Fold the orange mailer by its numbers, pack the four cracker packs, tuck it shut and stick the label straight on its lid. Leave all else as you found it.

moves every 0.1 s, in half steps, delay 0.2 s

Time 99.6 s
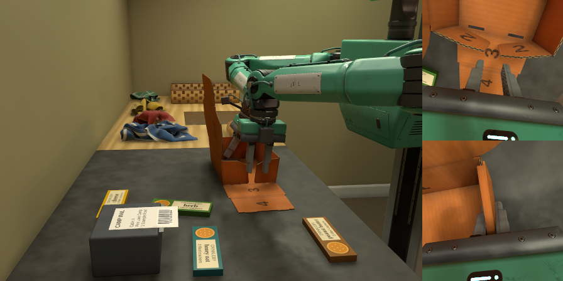C517 R513595523451587492484500599009e529534619 L530586461494600499598506517030e586518387

R500508502
R500516502
R500526502
R500534502
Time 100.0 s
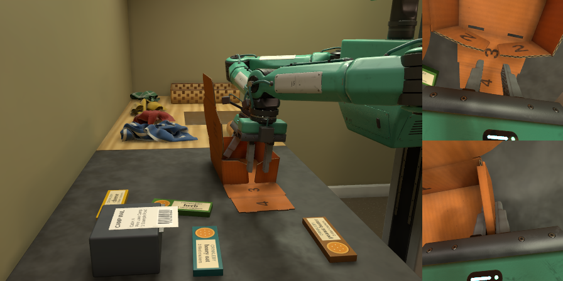C517 R513594523450586492484500599009e529534619 L530585461494600499598506517030e586517387

R499542504
R499546504
R499548504
R497548504
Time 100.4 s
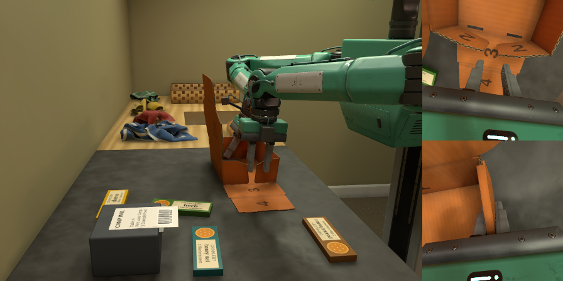C517 R513595523451587492484500599010e529534619 L531585461494600499598506517030e586517387

hold
hold
hold
hold
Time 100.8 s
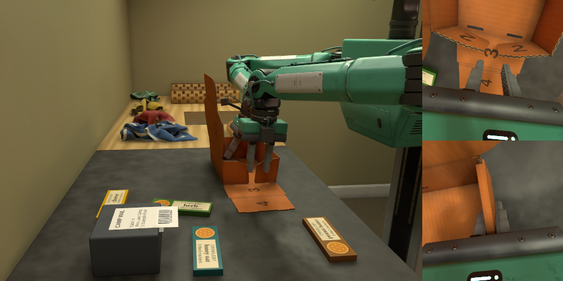C517 R514595523453588493484500599010e529535619 L531585461494600499598506517030e586518387

R495522503e500510500
R495502503e500498502
R495498503499500514508e500498502
R497500504
